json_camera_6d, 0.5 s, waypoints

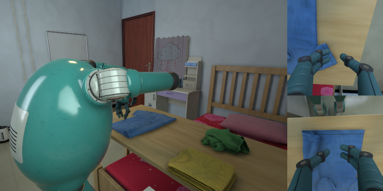R -129 127 994, -1 97 23, -71 -17 68, 26, tips 0 -22 145, 12 21 147, -12 21 146. L -104 58 1265, -1 97 24, -71 -17 68, 24, tips 0 21 146, 12 -20 147, -12 -20 147. Base. Camera 1273, 1 -97 -24
{"right": {"position": [-0.129, 0.127, 0.994], "rotation": [-0.706, 0.157, -0.691, -0.708, -0.174, 0.684], "gripper": 0.026, "thumb": [0.000, -0.022, 0.145], "index": [0.012, 0.021, 0.147], "middle": [-0.012, 0.021, 0.146]}, "left": {"position": [-0.104, 0.058, 1.265], "rotation": [-0.705, 0.162, -0.691, -0.709, -0.173, 0.683], "gripper": 0.024, "thumb": [0.000, 0.021, 0.146], "index": [0.012, -0.020, 0.147], "middle": [-0.012, -0.020, 0.147]}, "base": [0.000, 0.000, 0.000]}

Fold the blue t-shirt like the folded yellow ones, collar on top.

{"right": {"position": [-0.213, 0.153, 1.053], "rotation": [-0.706, 0.156, -0.691, -0.708, -0.178, 0.683], "gripper": 0.026, "thumb": [0.000, -0.022, 0.146], "index": [0.012, 0.021, 0.147], "middle": [-0.012, 0.020, 0.147]}, "left": {"position": [-0.065, 0.087, 1.317], "rotation": [-0.705, 0.173, -0.688, -0.709, -0.177, 0.682], "gripper": 0.024, "thumb": [0.000, 0.021, 0.146], "index": [0.012, -0.020, 0.147], "middle": [-0.012, -0.020, 0.147]}, "base": [0.000, 0.000, 0.000]}
